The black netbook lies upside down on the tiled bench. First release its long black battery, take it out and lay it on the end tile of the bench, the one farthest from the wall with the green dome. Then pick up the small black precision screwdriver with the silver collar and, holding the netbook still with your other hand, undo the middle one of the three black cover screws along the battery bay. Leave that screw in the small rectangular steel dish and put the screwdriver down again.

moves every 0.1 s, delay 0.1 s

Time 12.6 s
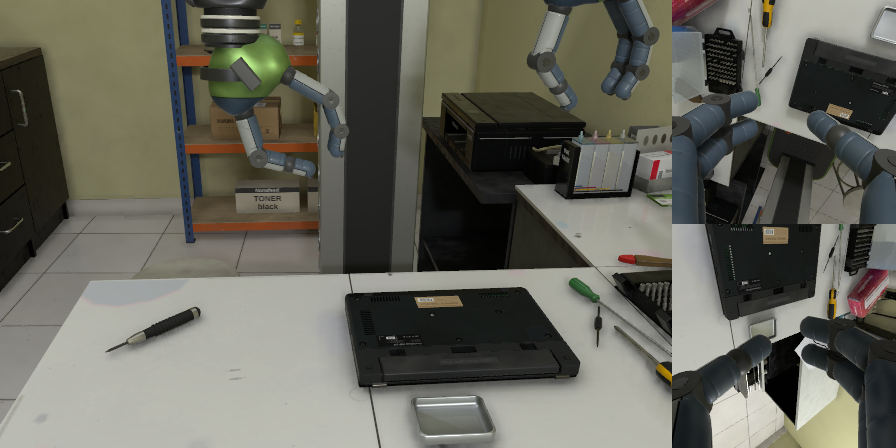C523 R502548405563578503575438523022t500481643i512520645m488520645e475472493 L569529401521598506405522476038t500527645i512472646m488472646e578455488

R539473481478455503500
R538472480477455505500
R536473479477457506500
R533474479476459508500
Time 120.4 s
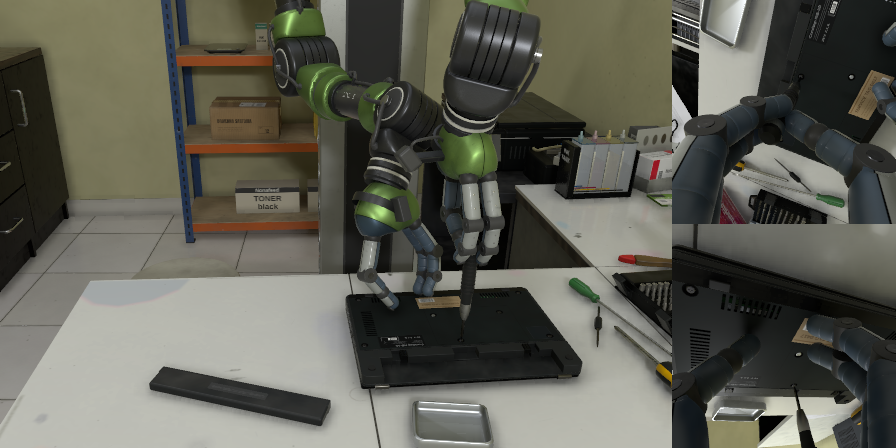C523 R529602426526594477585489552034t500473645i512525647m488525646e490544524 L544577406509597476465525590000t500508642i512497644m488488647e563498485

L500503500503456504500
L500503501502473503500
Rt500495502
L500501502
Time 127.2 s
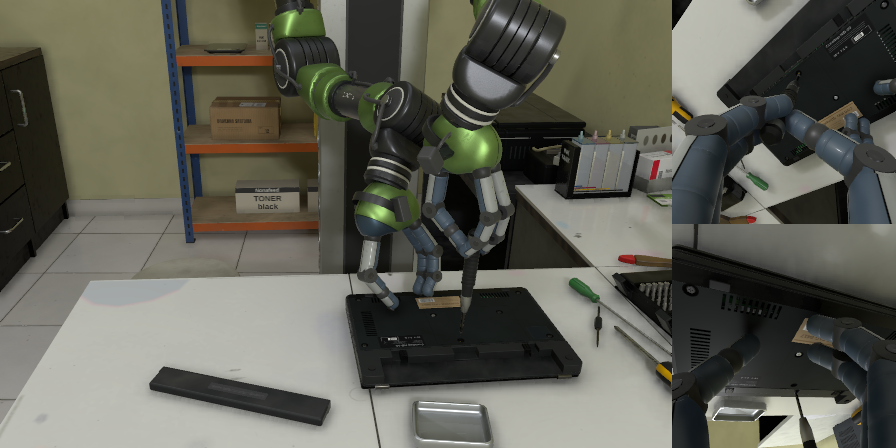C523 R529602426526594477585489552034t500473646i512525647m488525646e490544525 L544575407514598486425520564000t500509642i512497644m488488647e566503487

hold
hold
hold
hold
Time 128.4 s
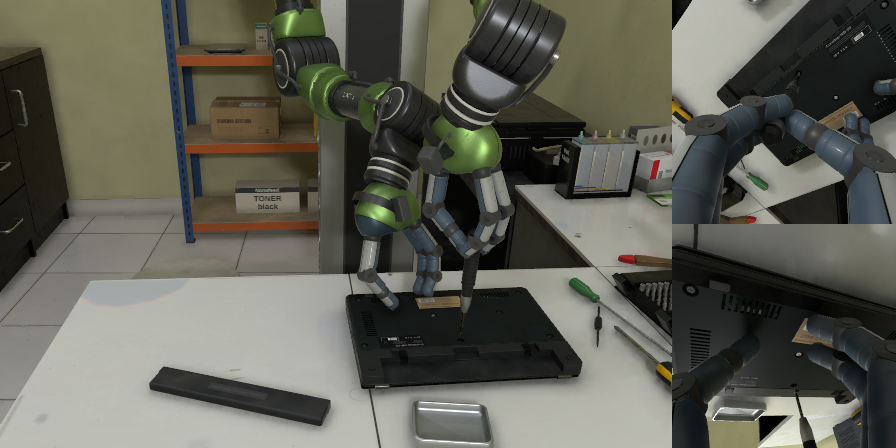C523 R529602426526594477585489552034t500473646i512525647m488525646e490544525 L544575407514598486425520564000t500509642i512497644m488488647e566503487

R499500500 L502497499497500503500
R496495498501501499500 L503496498494501506500
R492489493500503498500 L505496496491501509500
R486481482499508495500 L507496494487501511500
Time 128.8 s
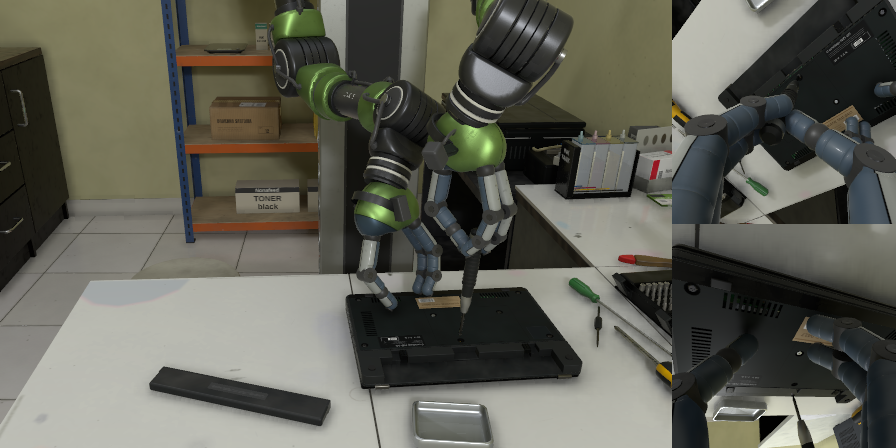C523 R528601425527594478585488551039t500469647i512525647m488525646e490544524 L544574405509598480425519563000t500509642i512497644m488488647e568509491

R481474470497513491500t500502499 L509496493485501514500
R478468456495520485500t500505499 L509499492483502515500
R476464444493525480500 L510503490482502516500
R478461436492531475500t500504499 L509508488482502517500
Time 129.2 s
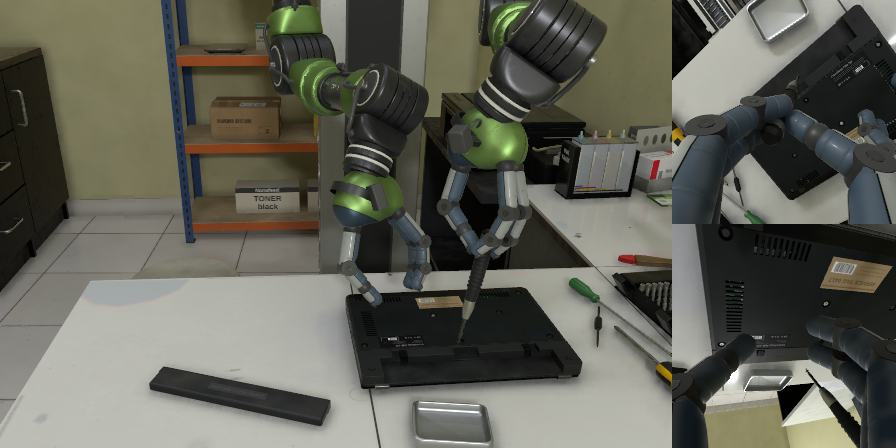C523 R522592412535588468591477534036t500472646i512525647m488525646e488541517 L547574402493592463423518561000t500509642i512497644m488488647e574520498

R481458433491534470500 L509512487482502517500
R484454435491536467500 L508516486482502517500
R486452439491538465500 L508519486482502517500
R487451444493538463500 L507522486482502517500
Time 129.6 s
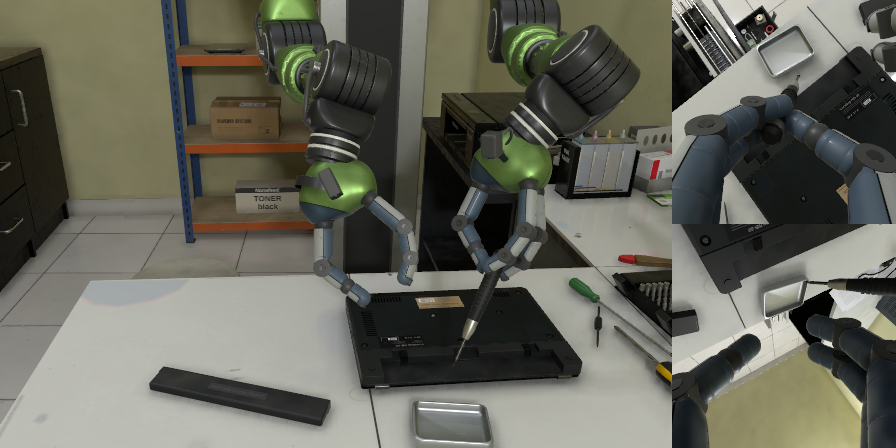C523 R517579391545572447586450506034t500474645i512525647m488525646e486535508 L549578397477582447421516559000t500509642i512497644m488488647e579525502

R488452448494539462500 L506522486483502516500
R488454453495539461500 L505522487485502514500t500482491m500528484
R487457458497539461500 L505519488487501512500
R487461465500538460500 L503515491490501509500
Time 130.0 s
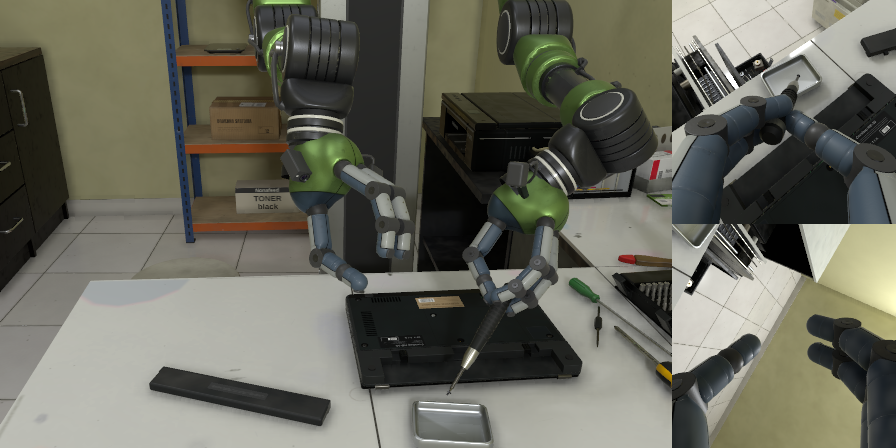C523 R514563373542548423553418477034t500474645i512525647m488525646e484528498 L551585392462565434420513559000t500509642i512497644m488488647e583526503

R487464470502537460500 L502510495493500506500
R489469476504537459500 L501504498496500503500
R491474481506536459500
R493479487509535459500 L500498502499500501500
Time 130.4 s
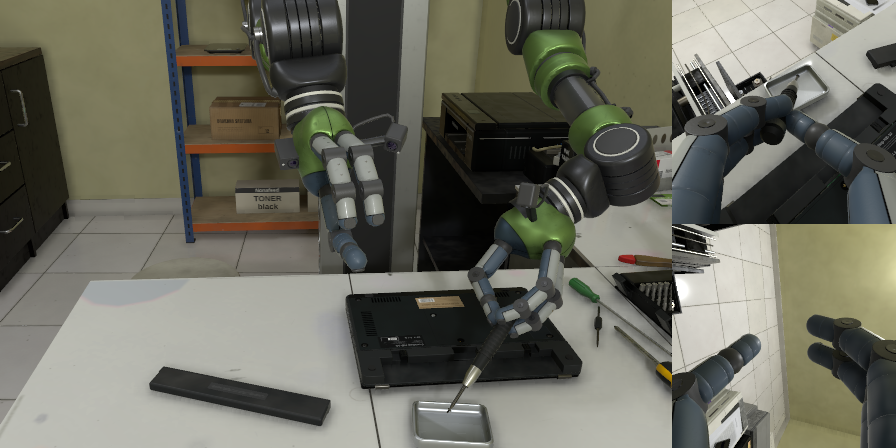C523 R509550361521535409490408463034t500474645i512525647m488525646e483522492 L551589389458557429419512558000t500509642i512497644m488488647e585521498

R496484491512534459500
R500489496515533459500
R504494500517532459500
R509496505519531459500
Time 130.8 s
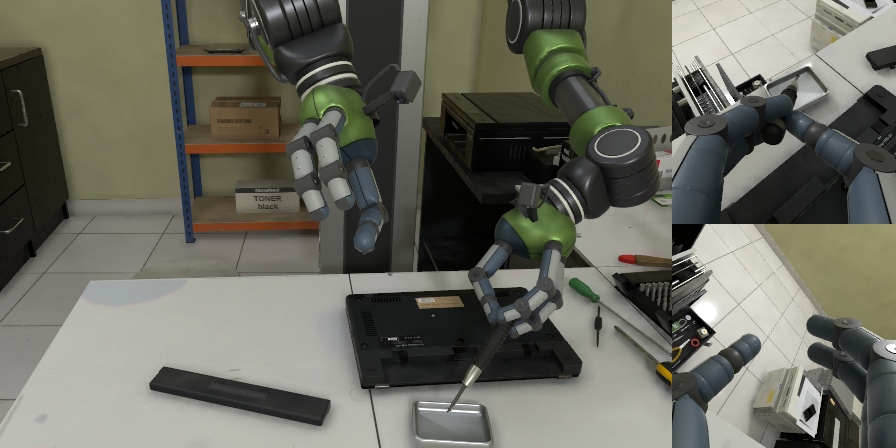C523 R508547359504542409442427463034t500474645i512525647m488525646e482519489 L551589389457556429419512558000t500509642i512497644m488488647e585521498

R514499510521529459500
R520500515524527459500
R526501518526526459500
R531501522528524460500
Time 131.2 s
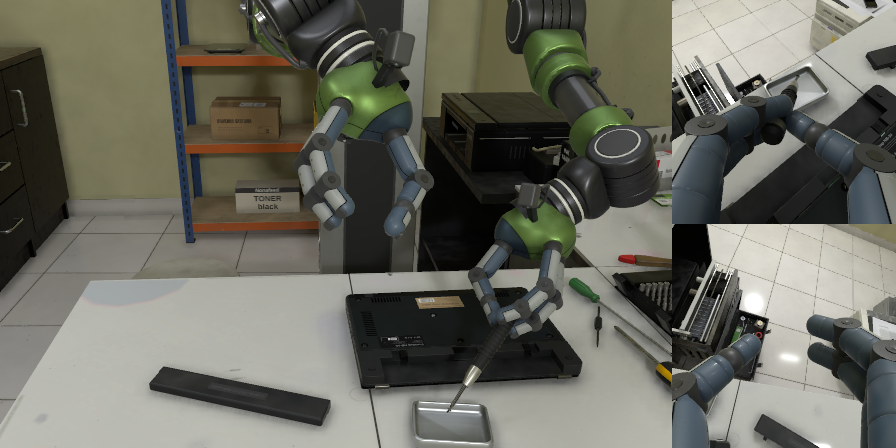C523 R513547362500563423407472477034t500474645i512525647m488525646e483516487 L551589389457556429419512558000t500509642i512497644m488488647e585521498

R535500525530522461500
R536498526529519464500
R534497525526516468500
R527497521520511475500
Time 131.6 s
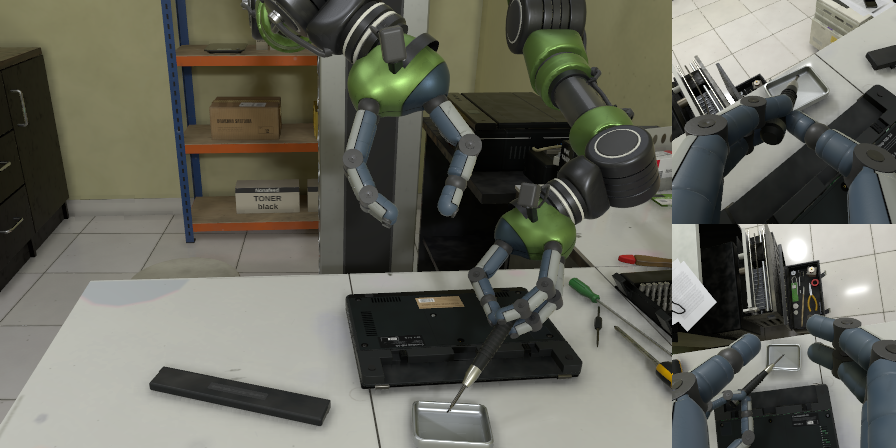C523 R526548371518584449403523504034t500474645i512525647m488525646e484514486 L551589389457556429419512558000t500509642i512497644m488488647e585521498

R520498516514507483500
R511498510508504490500
hold
hold
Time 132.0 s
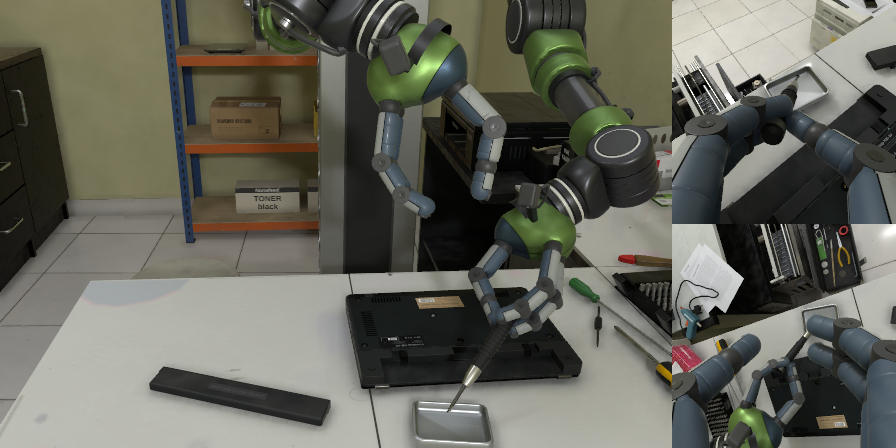C523 R531547375528586458408536514034t500474645i512525647m488525646e485515486 L551589389457556429419512558000t500509642i512497644m488488647e585521498

hold
hold
hold
hold
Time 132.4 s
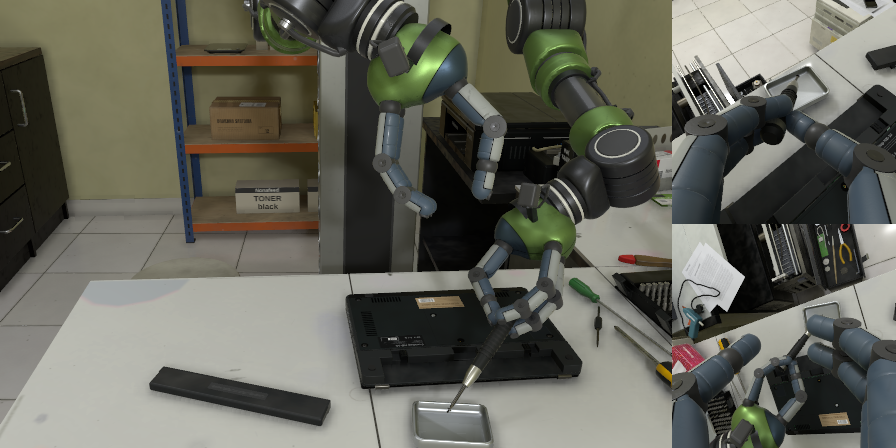C523 R531547375528586459408537514034t500474645i512525647m488525646e485515486 L551589389457556429419512558000t500509642i512497644m488488647e585521498

R499498502 L500497503
hold
hold
hold
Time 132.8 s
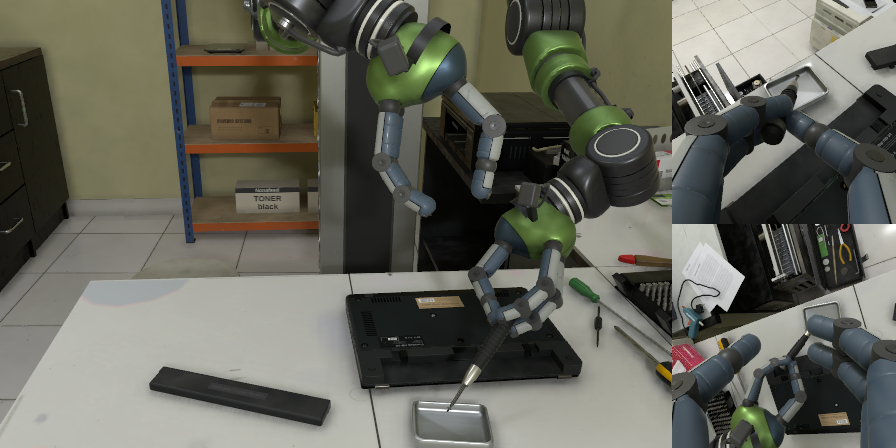C523 R531547375528586459408537514034t500474645i512525647m488525646e485515486 L551588389457556429419512558000t500509642i512497644m488488647e585522499

hold
hold
hold
hold
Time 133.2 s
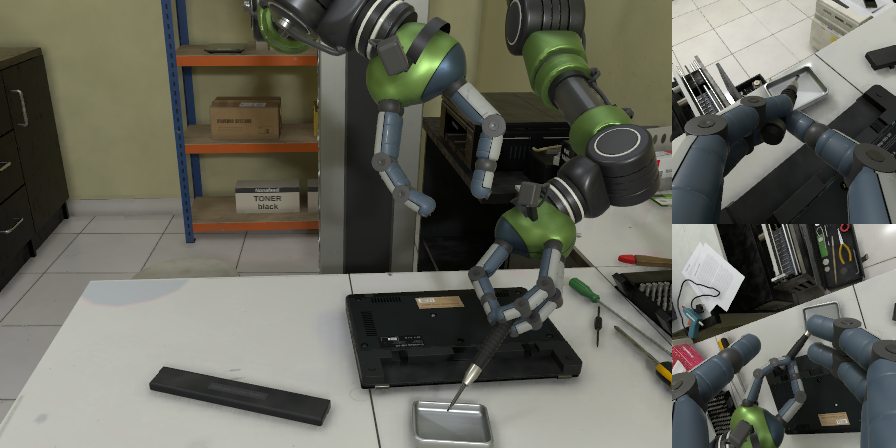C523 R531547375528586459408537514034t500474645i512525647m488525646e485515486 L551588389457556429419512558000t500509642i512497644m488488647e585522499

hold
R500500501
R500503501e500499497 Le500504500
R500505501e500502497 Le500509502
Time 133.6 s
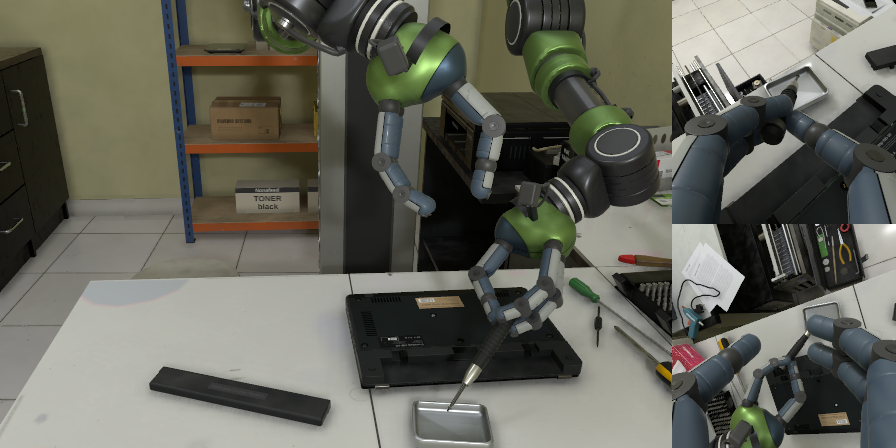C523 R531547375528586459408537514034t500474645i512525647m488525646e485515486 L551588389457556429419512558000t500509642i512497644m488488647e585522499

R500508502e500506497 L499498503e500515504
R499510502e500509497 L499497502e500517504
R499513502e500511497 Le500520505
R499516502e500514497 Le500522504
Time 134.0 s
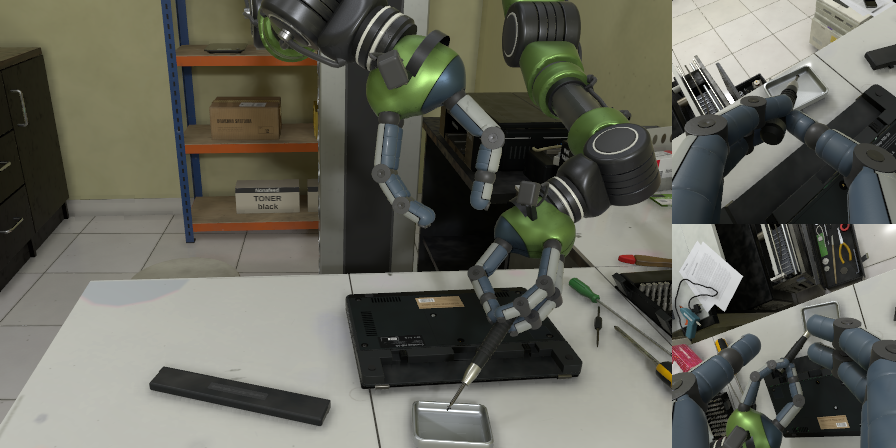C523 R531551375528587459408537514034t500474645i512525647m488525646e484519486 L551588389457556429419512558000t500509642i512497644m488488647e585529502

R500518501e500516497 Le500524504
R500521501e500518497 Le500526504
R500522501e500520497 Le500527503
R500524502e500522497 Le500528502
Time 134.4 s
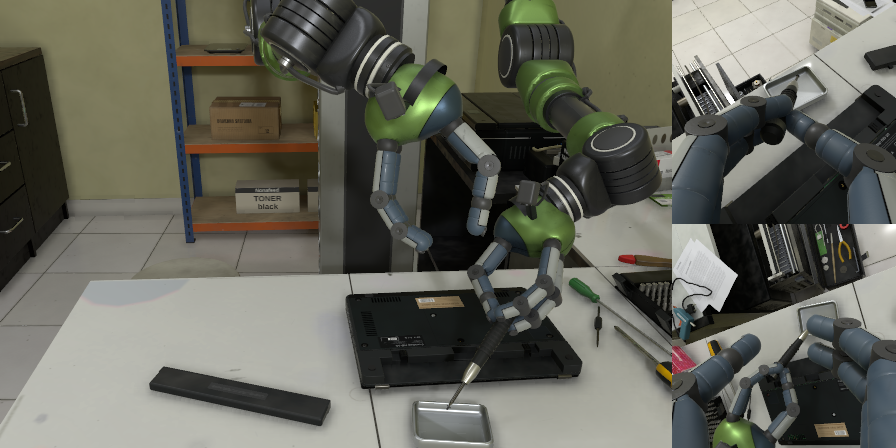C523 R531557375528587459408537514034t500474645i512525647m488525646e484524486 L551588389457556429419512558000t500509642i512497644m488488647e585535504

R500525502e500523498 Le500528502
R500527502e500523498 Le500527501
R500527502e500523498 L500498501e500526500
R500528502e500523498 Le500525499
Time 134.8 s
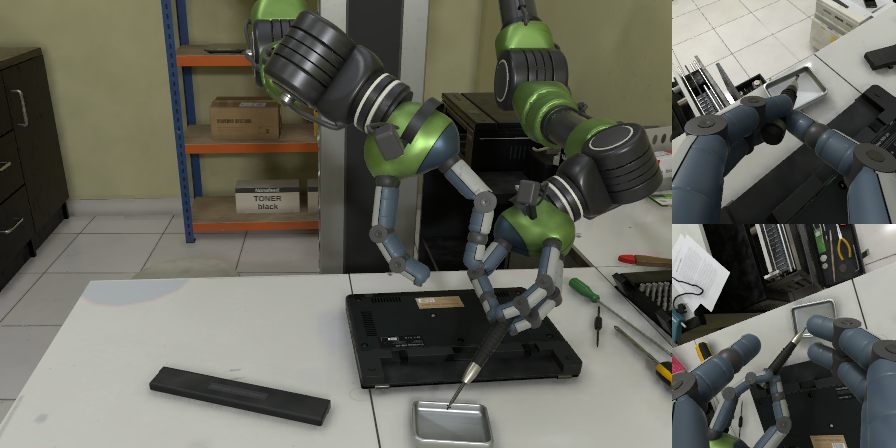C523 R531566375528587459408537514034t500474645i512525647m488525646e484533486 L551588389457556429419512558000t500509642i512497644m488488647e585546505

R500528501e500523498 Le500524498
R500528501e500523497 Le500524498
R500527501e500523497 Le500524497
R500526502e500524498 Le500524497
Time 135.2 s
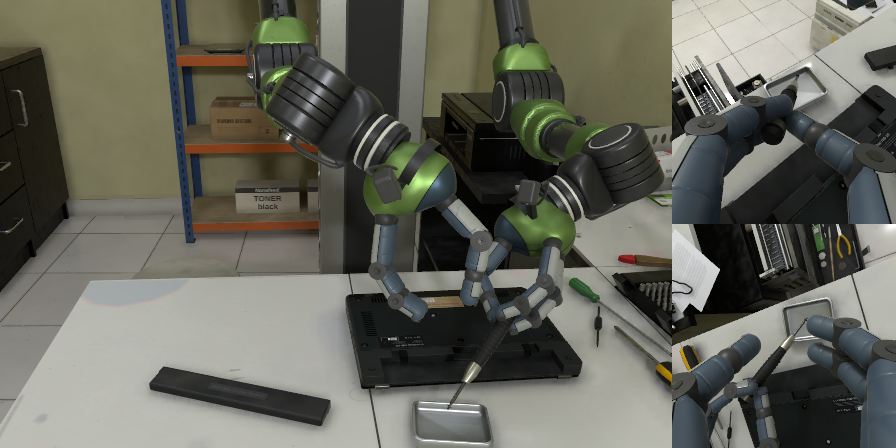C523 R531577375528587459408537514034t500474645i512525647m488525646e485543486 L551588389457556429419512558000t500509642i512497644m488488647e585557506

R499525502e500524498 Le500523496
R499524502e500523498 Le500522496
R499523501e500522497 L500499501e500521495
R500522501e500522497 Le500521495
